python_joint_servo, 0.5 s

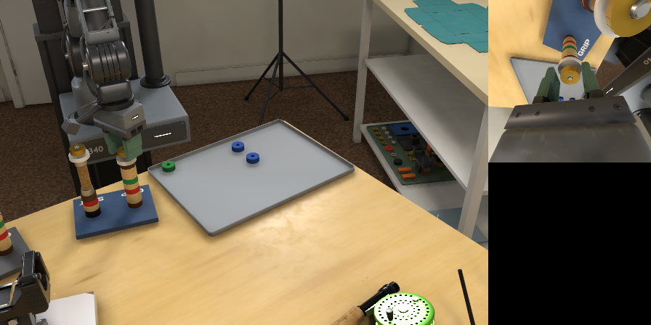R joints 0 9 123 0 49 -123, 419 -1 156, 0 0 -100, -84 -54 0, 39. Torso joints 412. Base. Camera 1396 -92 729, -79 28 -55, 36 93 -4
arm.servo_j([0.002, 0.153, 2.142, 0.001, 0.851, -2.140])
arm.gripper.move(0.039)
torso.move(0.412)
base.move(0.000, 0.000, 0.000)

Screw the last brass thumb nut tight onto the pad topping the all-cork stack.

arm.servo_j([0.004, 0.149, 2.148, 0.005, 0.843, -2.825])
arm.gripper.move(0.033)
